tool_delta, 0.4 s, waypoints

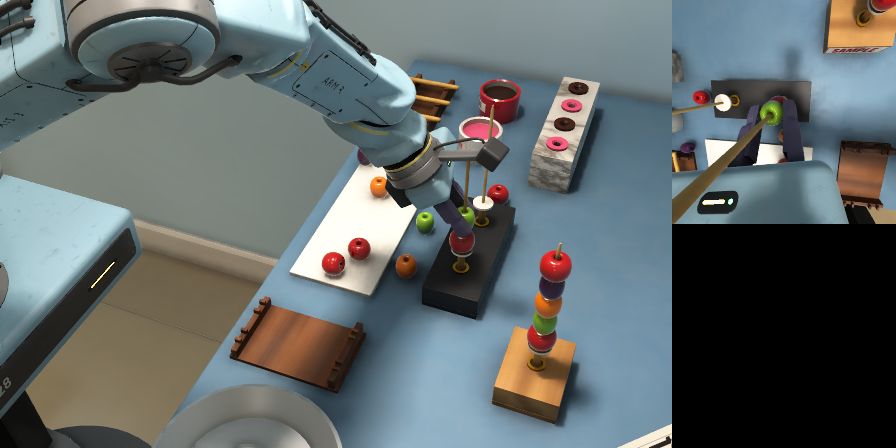R 113 620 664, 54 83 -12, -21 0 -98, 23. Camera 740, -4 68 73, 100 5 0

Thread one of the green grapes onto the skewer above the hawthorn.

R496501506500500500499
